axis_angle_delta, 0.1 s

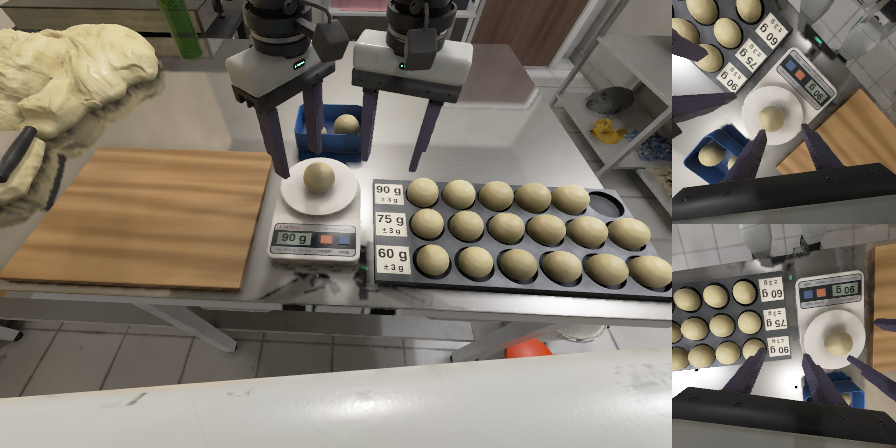R 473 -117 113, 0 0 -100, 38 92 0, 67. L 483 31 113, 0 0 -100, -71 70 0, 64. Base. Head -4 56. Camera 141 -6 419, 56 -4 -83, -7 -100 0

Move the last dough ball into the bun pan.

right position: 0.6 4.4 0.1; rotation: 0.58 -0.81 0.12 0.2
left position: -0.6 5.1 0.8; rotation: 0.05 0.96 -0.28 0.2
head: 0.0 -0.1
